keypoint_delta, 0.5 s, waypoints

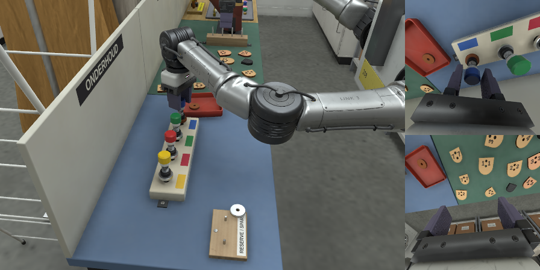R 86 366 1125, 0 100 0, 10 0 99, 94. L -60 498 808, 0 100 0, -55 0 -83, 39. Camera 608, 1 61 79, 100 -1 0

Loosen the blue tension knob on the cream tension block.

R500500500 L500500500521500532479500468
